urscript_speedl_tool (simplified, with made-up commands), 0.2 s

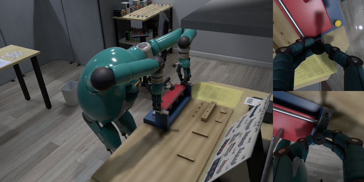R 58 710 1011, -1 100 0, -19 0 -98, 16, tips 0 -18 145, 12 15 145, -12 15 146. L 229 712 1278, 0 100 0, -46 0 89, 16, tips 0 18 146, 12 -15 147, -12 -16 146. Base. Camera 852, -4 52 86, 100 7 0

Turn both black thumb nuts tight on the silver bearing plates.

right: speedl(in_tool([0.000, 0.000, 0.000, 0.00, 0.00, 0.00]), a=5)
right: rq_move(218)
right: set_thumb([0.000, -0.053, 0.016])
right: set_index([0.000, 0.041, 0.011])
right: set_middle([0.000, 0.046, 0.011])
left: speedl(in_tool([-0.001, -0.001, 0.005, 0.00, 0.00, 0.00]), a=5)
left: rq_move(217)
left: set_thumb([0.000, 0.053, 0.015])
left: set_index([0.000, -0.041, 0.010])
left: set_middle([0.000, -0.041, 0.010])
set_base([0.000, 0.000, 0.00])
